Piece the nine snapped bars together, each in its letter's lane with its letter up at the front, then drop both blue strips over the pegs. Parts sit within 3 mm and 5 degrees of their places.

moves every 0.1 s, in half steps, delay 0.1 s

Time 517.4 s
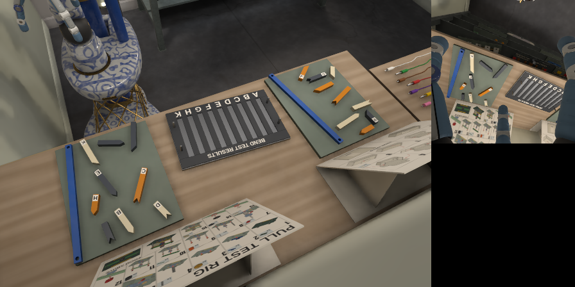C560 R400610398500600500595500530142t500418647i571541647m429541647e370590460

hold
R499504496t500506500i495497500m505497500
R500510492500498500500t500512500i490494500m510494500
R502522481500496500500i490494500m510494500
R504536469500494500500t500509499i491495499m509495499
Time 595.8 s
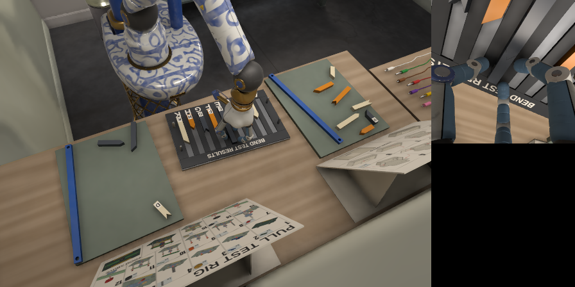C560 R515681362495600498594505533037t500471647i522513647m478513647e473563402

R494452491500498500500
R481458475500494500500
R465468460500490500500
R446482438500486500500e477500486
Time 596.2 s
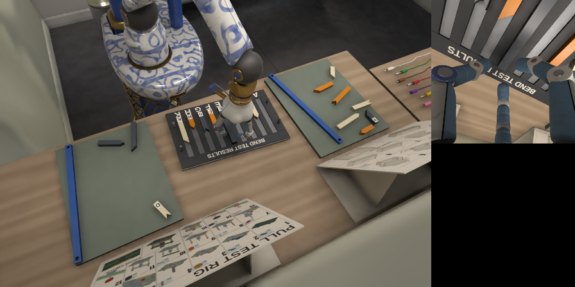C560 R512671358496600497593505536037t500473646i523514646m477514646e469560405

R430494418500482500500e475508470
R419500406502478500500e469514457
R414500399502476500500
R413502397500476500500
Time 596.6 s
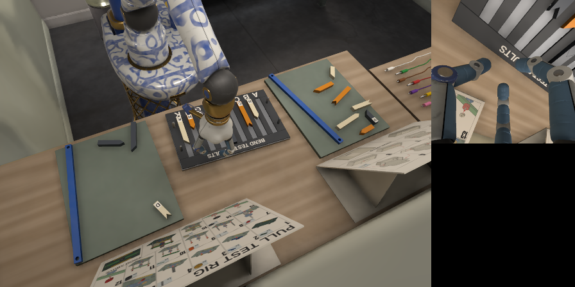C560 R496670340497600498587504550037t500473646i523514646m477514646e462561399

R411500398498476500500
R412502400498476498500
R417506403500476498500
R427514415500478500500
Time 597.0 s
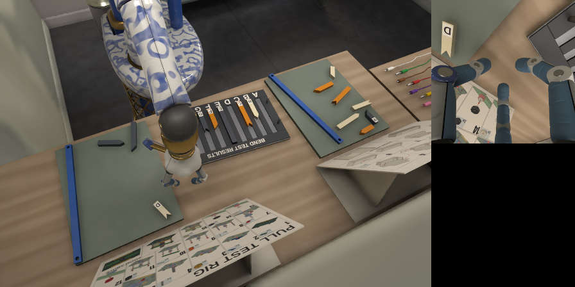C560 R476670317498600498576503565038t500473646i523514646m477514646e454567386

R441520431498484500500
R460520453498490500500
R476516472498492500500
R491508488
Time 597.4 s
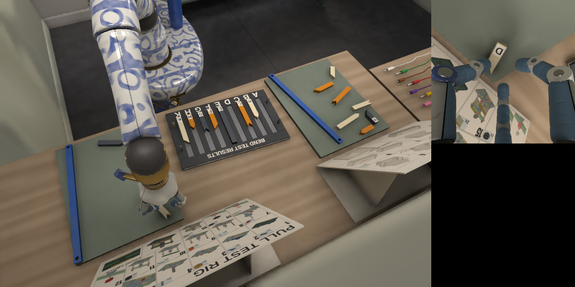C560 R465674304498600499568502573038t500473646i523514646m477514646e447577376

hold
R500500500
R500500500
R500502500
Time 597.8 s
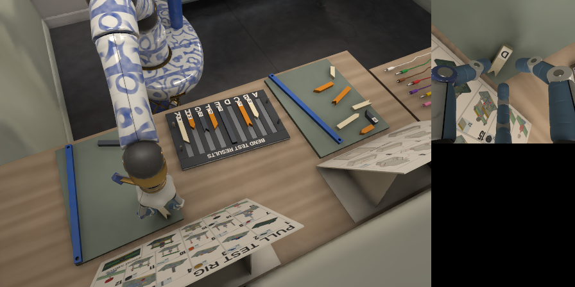C560 R464675302498600498567503574038t500473646i523514646m477514646e447578375

R500512500
R498524500
R498530500
R500530500
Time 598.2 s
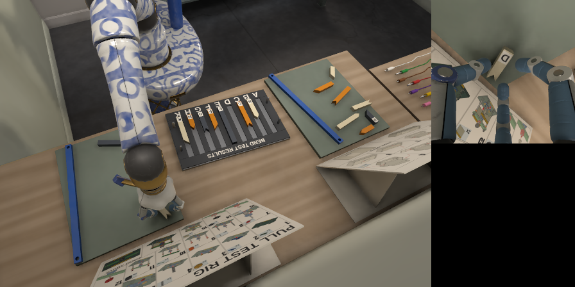C560 R464678302498600498567503574038t500473646i523514646m477514646e447579374

R502522500
R500512500
R500506500
R500502500
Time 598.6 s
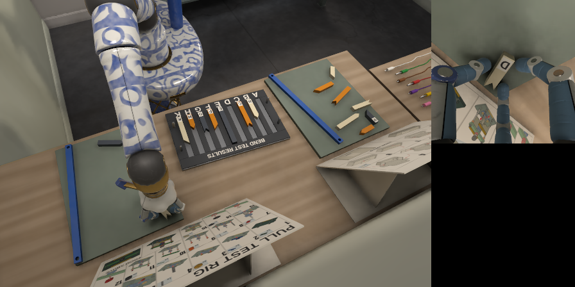C560 R464683302498600498567503574038t500473646i523514646m477514646e447581373

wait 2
Rt500505500i496498500m504497500
Rt500511500i491495500m509495500
Rt500511500i490494500m510494500
Rt500503499i496498499m504498499
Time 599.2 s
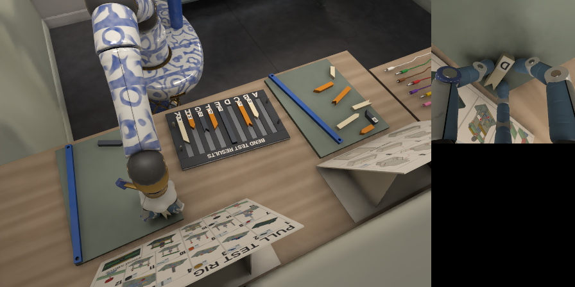C560 R464683302498600498567503574026t500480647i519511647m482511647e447581372

Rt500509495i488493493m512493493
Rt500518490i479487486m520487486
Rt500522488i477485484m523485484
Ri481486486m519486486
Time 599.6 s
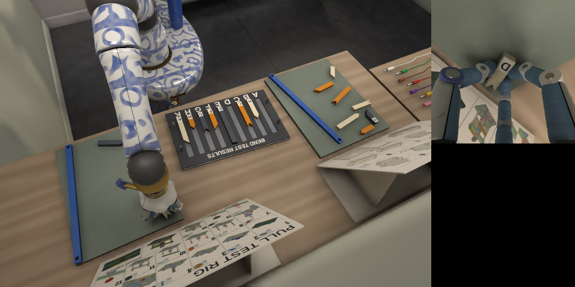C560 R464683302498600498567503574011t500482646i507509642m493509642e447581372

Rt500523487
Rt500523488m515486488
hold
R500498500
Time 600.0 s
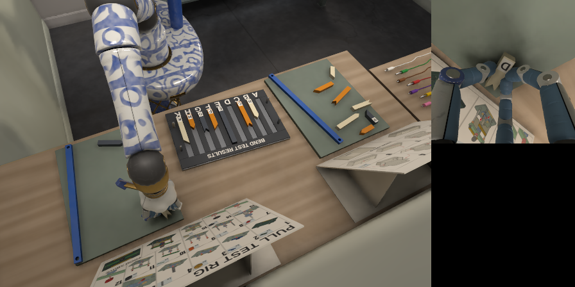C560 R464683302498600498567503574009t500482646i506508641m495508641e447581372

R500492500i485486488
R500480500
R498464502
R497452505
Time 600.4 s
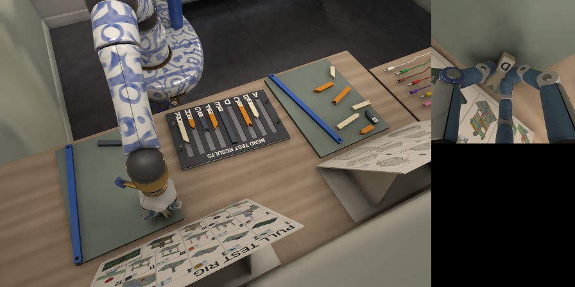C560 R464680302498600498567503574009t500482646i506508641m495508642e447580373

R493452516500504500500
R486460533500510500500
R477474558500514502500
R468488580502520502500
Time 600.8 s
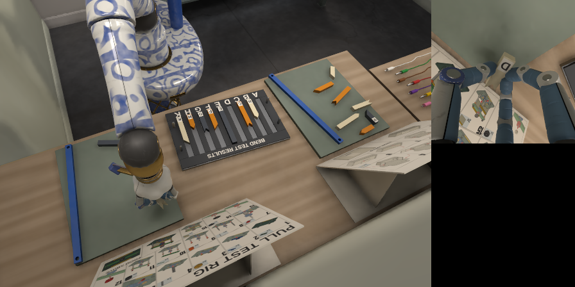C560 R462670308498600497571503570009t500482646i506508641m495508642e446573379

R461496598502526500500
R455498609500530500500
R454498614500530502500
R454498614502530502500
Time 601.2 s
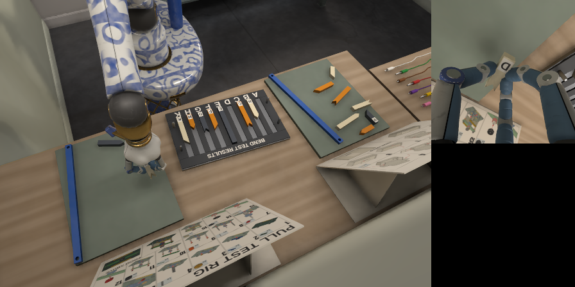C560 R453670330497600497584504555009t500482646i506508641m495508642e443560394

R458500605502528500500
R465500589502524500500
R475500564502516502500
R482500541502510502500
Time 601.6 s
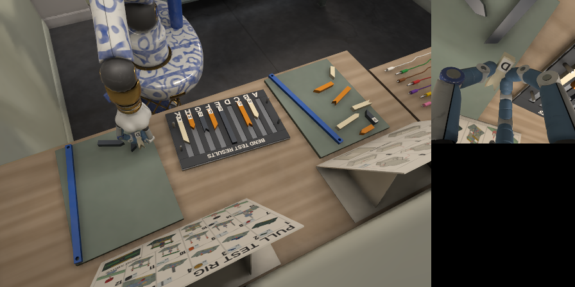C560 R444670351497600497593504537009t500482646i506508641m495508642e440552410

R490500522502506502500
hold
R500500500502500500500
hold
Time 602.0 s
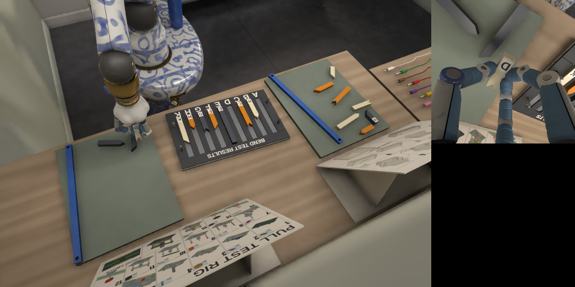C560 R442670356496600498594504534009t500482646i506508641m495508642e440550414

hold
B500502500
B500507500
B500514500
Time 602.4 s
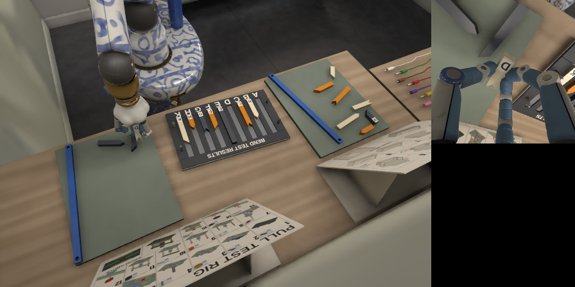C560 R443670356496600499594504534009t500482646i506508641m495508642e440551414

B500522500
B501529500
B501534500
B501540500
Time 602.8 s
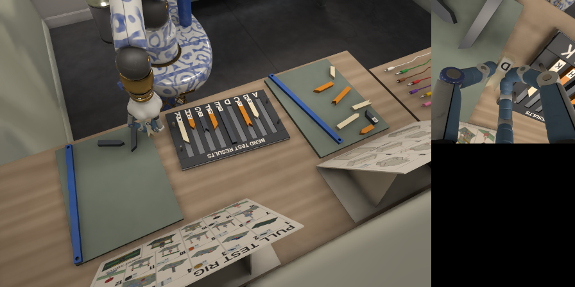C560 R453670360496600499594504534009t500482646i506508641m495508642e448551418

B501545500
B501548500
B501550501
B501552501
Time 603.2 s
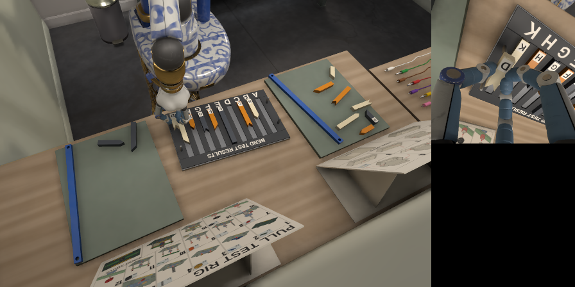C560 R471670368496600499594504534009t500482646i506508641m495508642e466551426

B501553500
B501552500
R498500500 B501550500
B501547500
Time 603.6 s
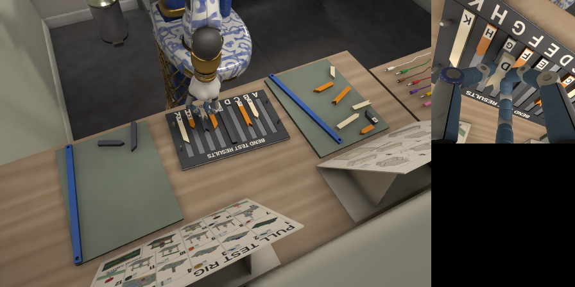C560 R493670378496600499594504534009t500482646i506508641m495508642e488551436

B501543500
B501538500
B501532500
B501526500
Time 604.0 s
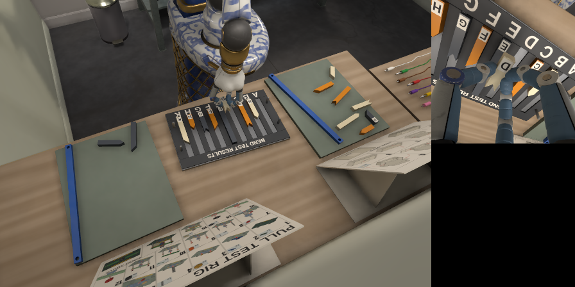C560 R509670386496600499594504534009t500482646i506508641m495508642e505551444

B500519500
B500512500
hold
hold
